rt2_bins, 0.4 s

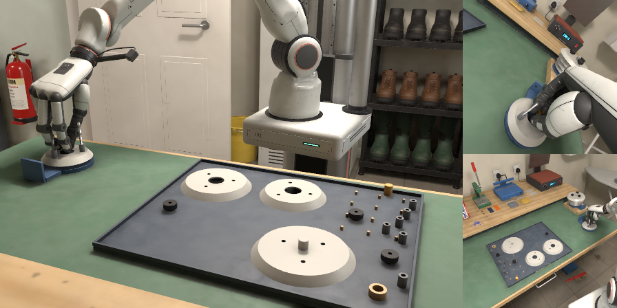R 634 -324 882, 12 -2 -99, 99 3 12, 0, tips 21 56 176, 34 76 177, 9 78 177, -15 61 79, -31 59 72. Base. Camera 1359 528 1263, -81 -46 -36, -50 87 0

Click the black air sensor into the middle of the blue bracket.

0 128 128 125 128 128 128 255 128 129 127 128 129 128 128 128 128 128 128 128 128 128 128 128 128 128
